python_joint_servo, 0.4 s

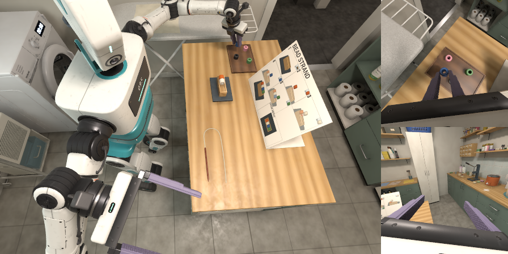R joints 11 73 60 143 -103 98 51, 372 -408 431, 95 -12 -29, -18 -96 -19, 128. L joints 49 71 -38 88 -120 87 66, 513 562 85, 29 24 -93, 83 -55 12, 27. Torso joints 367. Base. Camera 381 -396 891, -6 43 -90, 99 15 1
right.servo_j([0.189, 1.278, 1.049, 2.487, -1.792, 1.719, 0.885])
right.gripper.move(0.128)
left.servo_j([0.851, 1.245, -0.668, 1.538, -2.086, 1.511, 1.154])
left.gripper.move(0.027)
torso.move(0.367)
base.move(0.000, 0.000, 0.000)

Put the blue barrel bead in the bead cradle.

right.servo_j([0.190, 1.278, 1.050, 2.487, -1.791, 1.719, 0.884])
left.servo_j([0.911, 1.176, -0.609, 1.469, -1.903, 1.674, 1.277])
left.gripper.move(0.022)
